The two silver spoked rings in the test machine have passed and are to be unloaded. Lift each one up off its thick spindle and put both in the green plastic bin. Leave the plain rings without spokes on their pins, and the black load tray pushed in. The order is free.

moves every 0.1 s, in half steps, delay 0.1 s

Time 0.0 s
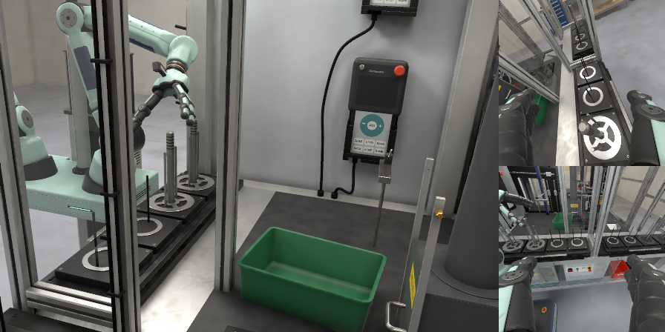C520 R307561519579549462456501410152t500408677i515590678m485590678e256521634 L440583549489561421411529535152t500592677i515409678m485409678e363522622

hold
R500496500 L500496500
R500486500e500486500 L500484500e500486500
R500470500e500468500 L500470500e500468500
R500456500e500458500 L500458500e500458500
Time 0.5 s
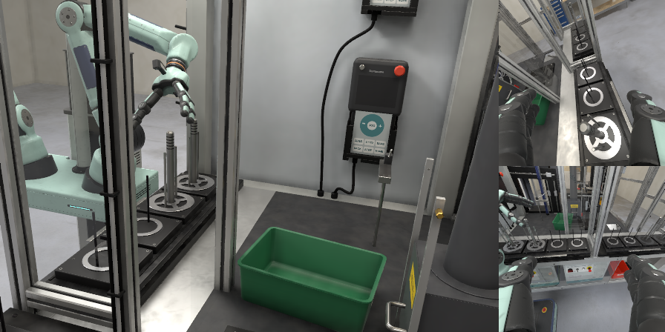C520 R307559519579549462456501410152t500408677i515590678m485590678e256520634 L440581549489561421411529535152t500592677i515409678m485409678e363521622

R500448500e500458500 L500450500e498458502
R500450500e500458500 L500450500e498460502
R500456500e500458500 L500456500e500458500
R500460500e500458500 L500460500e500458500
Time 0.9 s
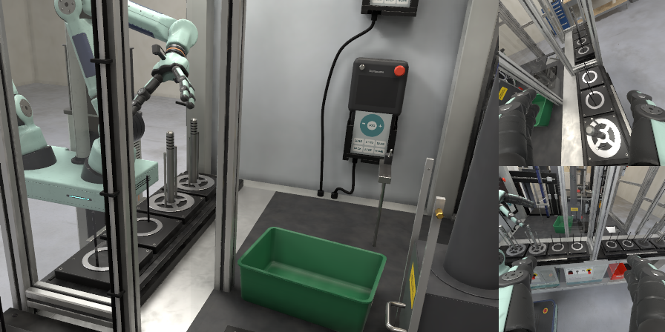C520 R307548519579549462456501410152t500408677i515590678m485590678e256511634 L440570549489561421411529535152t500592677i515409678m485409678e362512622

R500458500e500458500 L500458500e500458500
R500458500e500458500 L500458500e500458500
R500458500e500458500 L500458500e500458500
R500460500e500458500 L500458500e502458500
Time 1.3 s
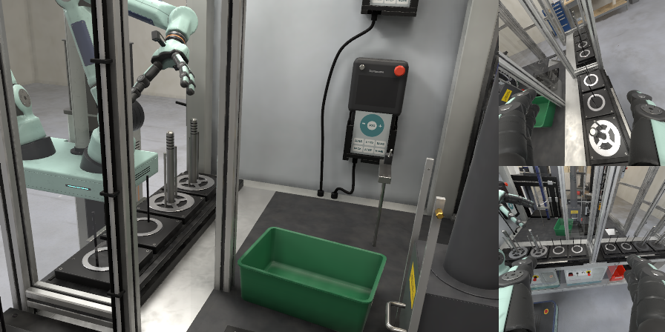C520 R307539519579549462456501410152t500408677i515590678m485590678e256501634 L440561549489561421411529535152t500592677i515409678m485409678e362503622

R500460500e500458500 L500458500e502458500
R500462500e500458500 L500462500e502458500
R500472500e500460500 L500474500e504458498
R500486500e500476500 L500488500e504474498
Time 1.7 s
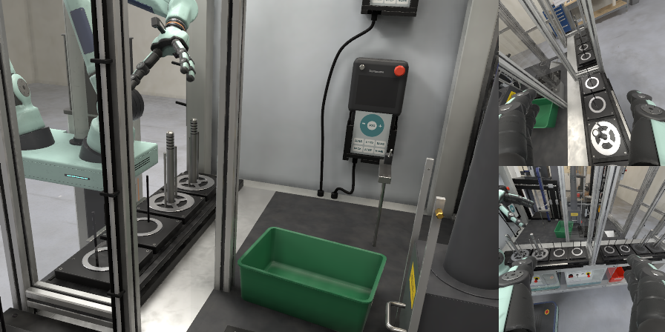C520 R307531519579549462456501410152t500408677i515590678m485590678e256492634 L440553549489561421411529535152t500592677i515409678m485409678e362494622

hold
L500498500
hold
hold
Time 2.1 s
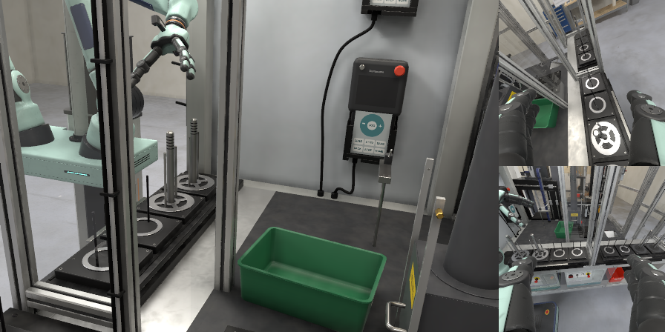C520 R307530519579549462456501410152t500408677i515590678m485590678e256489634 L440552549489561421411529535152t500592677i515409678m485409678e363491622

L504502504500506500500t500499500i500501500m500501500
L508504508502514502500t500495500i500505500m500505500
L514508516504526502500t500492500i500508500m500508500
L521512521506536502500t500490500i500510500m500510500
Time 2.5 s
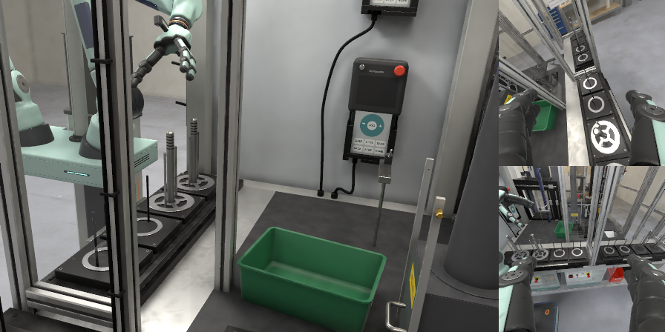C520 R307530519579549462456501410152t500408677i515590678m485590678e256489634 L441553551483562423413528542152t500589677i515413678m485413678e367489624

R502500500 L525516527508548502500t500490500i500510500m500510500e621480521
L529520531510556500500t500491500i500509500m500509500
L531522531512560500500t500494500i500504500m500504500
L531522531512562498500t500499500
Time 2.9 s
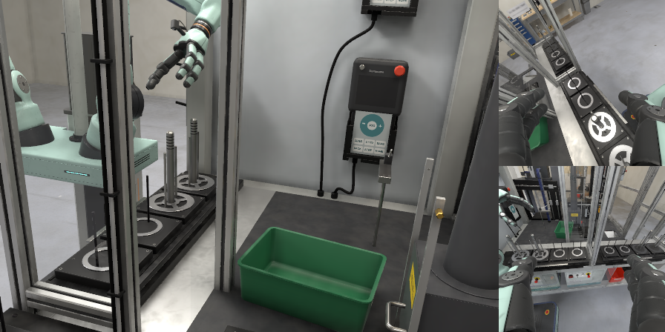C520 R307530519579549462456501410152t500408677i515590678m485590678e256489634 L445556557457566438434524572128t500576677i515426678m485426678e391486629

L529522531512564496500t500494502i500508501m500508501e615504471
L527522531510566496500t500503500i500502500m500502500e599506459
L527522531510566494500t500500499
L527522531510564494500t500494500i500504500m500504500
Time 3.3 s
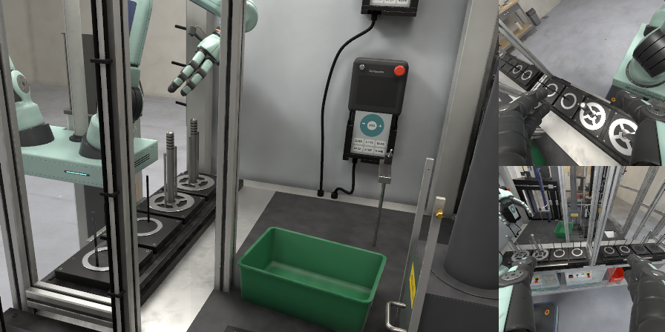C520 R307530519579549462456501410152t500408677i515590678m485590678e256489634 L451561565436571469476519595122t500575678i515430679m485430679e416486624

L525522531508564492500t500500499i500498499m500498499
L523524529508566490500t500501499
L521524531506566490500t500503499
L521522531504566490500
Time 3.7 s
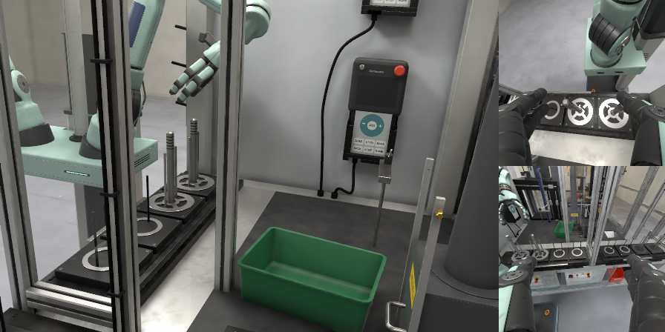C520 R307530519579549462456501410152t500408677i515590678m485590678e256489634 L457567573435576505524514596123t500574677i515428678m485428678e428488615

L521522533502566490500
L519526533502566488500
L517538536502564490500
L515550536500564492500
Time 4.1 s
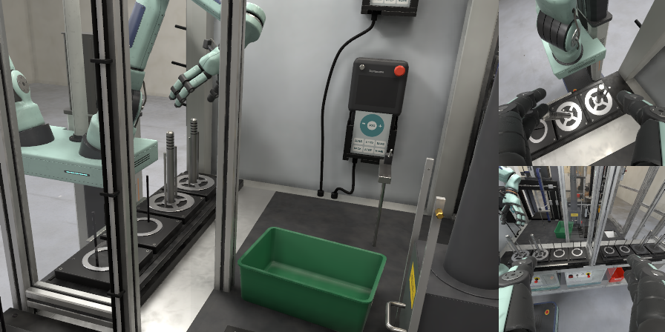C520 R307530519579549462456501410152t500408677i515590678m485590678e256489634 L461572581451580534567510574124t500574676i515427678m485427678e431489612

L513570534502556494500
L509588530504544498500
L505598520506526502500
L500600512508512502500
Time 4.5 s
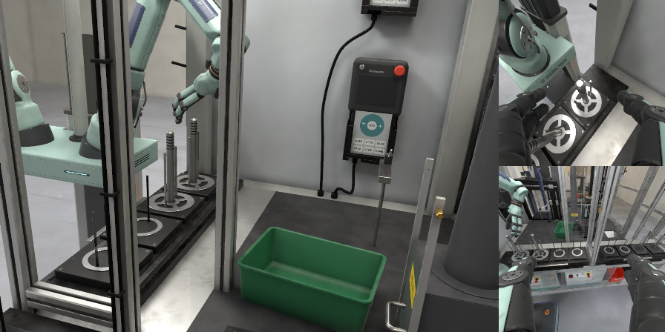C520 R307530519579549462456501410152t500408677i515590678m485590678e256489634 L464589588468580551590507544124t500574676i515427678m485427678e432490610

L496600508508504504500
L494598506508500504500
L496598506508500504500
L496596508508500504500
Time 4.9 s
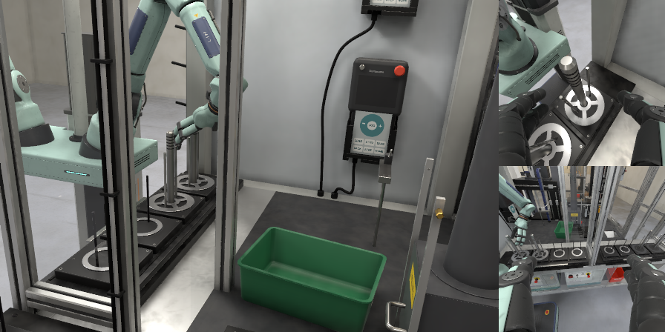C520 R307530519579549462456501410152t500408677i515590678m485590678e256489634 L464611590467574558590507542124t500574676i515427678m485427678e438493590

L496590506508500504500
L496582506506500502500e534550425
L498562504504500502500
L498538504
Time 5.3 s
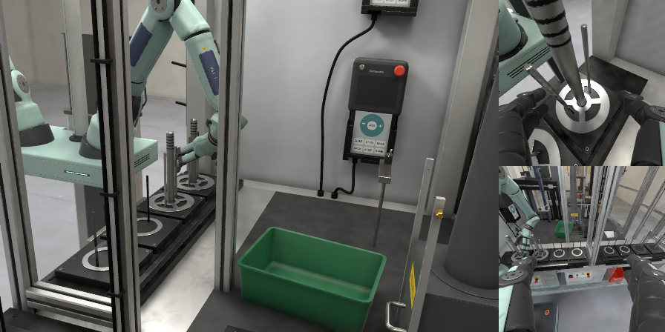C520 R307530519579549462456501410152t500408677i515590678m485590678e256489634 L463630592464568564590508543124t500574677i515427678m485427678e445504569

L498518500
L500506500
L500502500500500500500
hold
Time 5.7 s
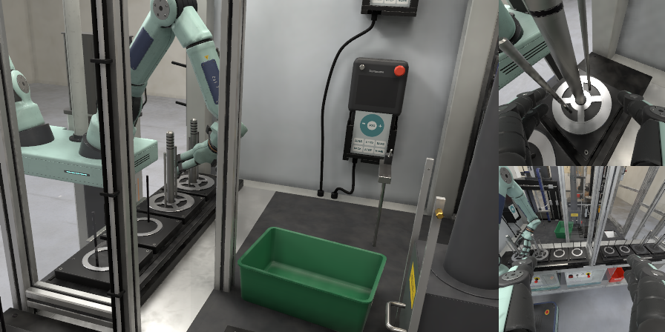C520 R307530519579549462456501410152t500408677i515590678m485590678e256489634 L463633592464568564590508543124t500574676i515427678m485427678e448508564

hold
hold
L496506510
L491516518
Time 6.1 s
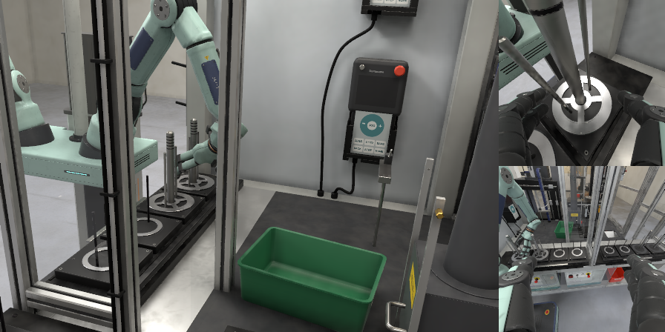C520 R307530519579549462456501410152t500408677i515590678m485590678e256489634 L462634592464568564590508543124t500574676i515427678m485427678e448508564

L489526520
L490530516
L494524510
L498516504
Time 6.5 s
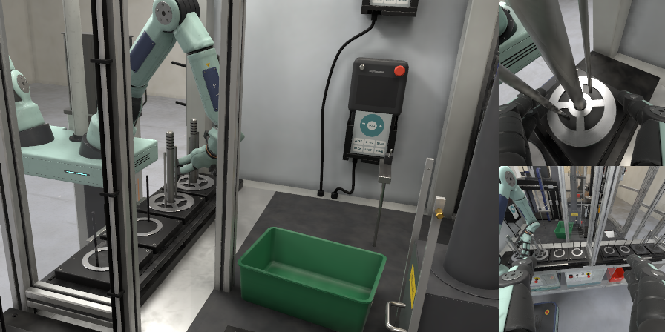C520 R307530519579549462456501410152t500408677i515590678m485590678e256489634 L460639596464568564590508543124t500574677i515427678m485427678e450511562

L500508500
hold
L500500500
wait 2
L500502500
hold
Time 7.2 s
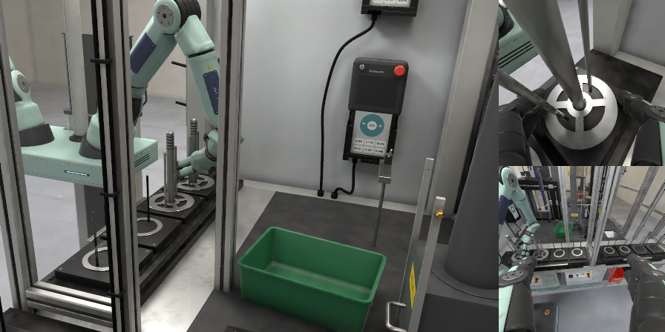C520 R307530519579549462456501410152t500408677i515590678m485590678e256489634 L460641596464568564590508543124t500574676i515427678m485427678e451512561

L500502500
Lm500500501
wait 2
Lt500497500i500503500m500502500
Lt500494500i500506500m500505500
Lt500491500i500509500m500508500
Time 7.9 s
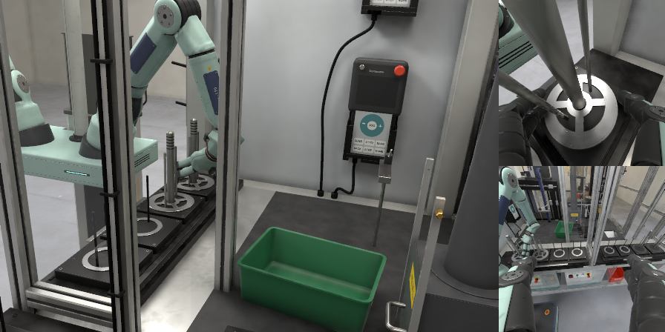C520 R307530519579549462456501410152t500408677i515590678m485590678e256489634 L460641596464568564590508543124t500574676i515428678m485427678e451512561

Lt500490500i500511500m500511500
Lt500502500i500511500m500512500
Lt500506500i500511500m500501500
Li500511500
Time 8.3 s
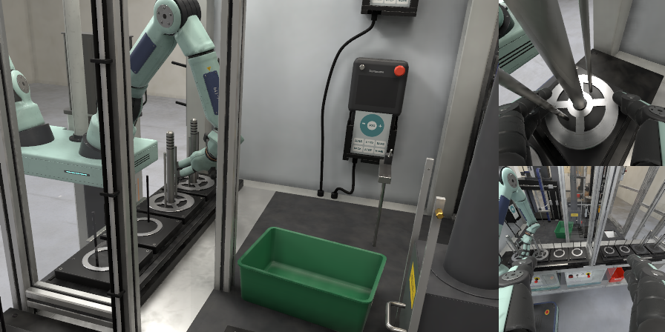C520 R307530519579549462456501410152t500408677i515590678m485590678e256489634 L460641596464568564590508543109t500567676i515440678m485431678e451512561

Lt500499500i500501500m500502500
Lt500484501i500507500m500513501
Lt500471500i500516499m500524501
Lt500464498i500524498m500531500
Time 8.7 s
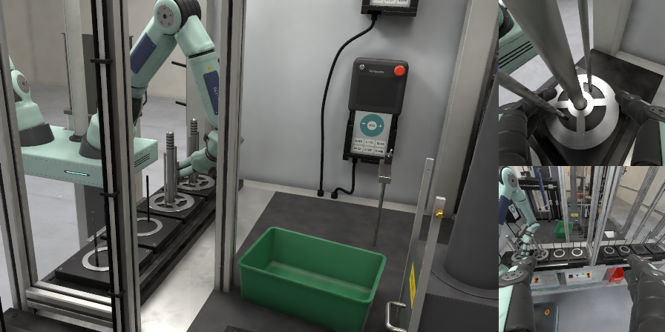C520 R307530519579549462456501410152t500408677i515590678m485590678e256489634 L460641596464568564590508543106t500568677i515447678m485432677e451512561

hold
Li500509498
Li500503499
L498502500
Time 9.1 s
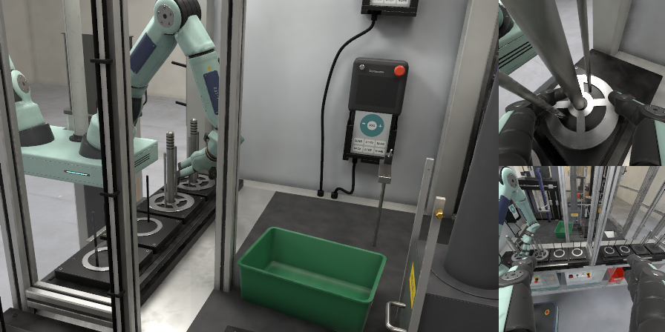C520 R307530519579549462456501410152t500408677i515590678m485590678e256489634 L461641596464568564590508543085t500558677i515470676m485431678e451512561

Li500499500
L498500500
L498498500
L500494500
L502492500
L502490500
L500488500
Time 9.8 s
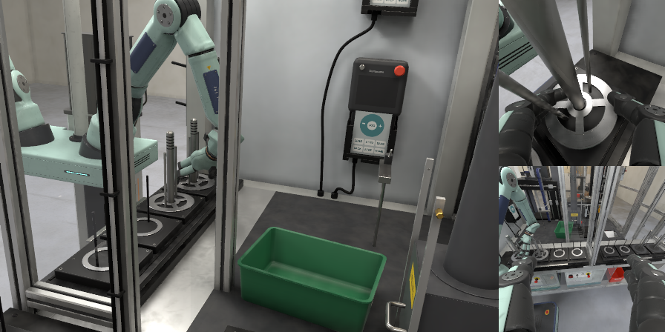C520 R307530519579549462456501410152t500408677i515590678m485590678e256489634 L461640596464568564590508543085t500557677i515470675m485430678e450512561

L500484500
L500480500
L500474500
L500468500
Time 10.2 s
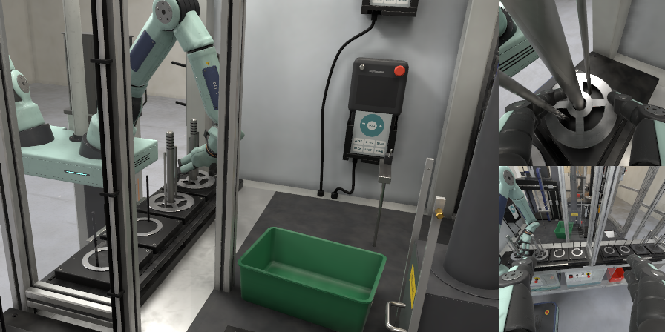C520 R307530519579549462456501410152t500408677i515590678m485590678e256489634 L461637596464568564590508543084t500557677i515470675m485430678e449510564

L500456500
L500448500
L500440500
L500434500
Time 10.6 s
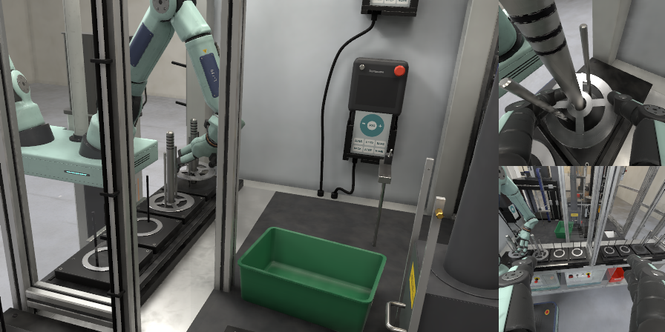C520 R307530519579549462456501410152t500408677i515590678m485590678e256489634 L461629596464568564590508543084t500557677i515470675m485430678e446504571

L500428500
L500424500500500500500
L500420500498500498500
L498418502496500498500
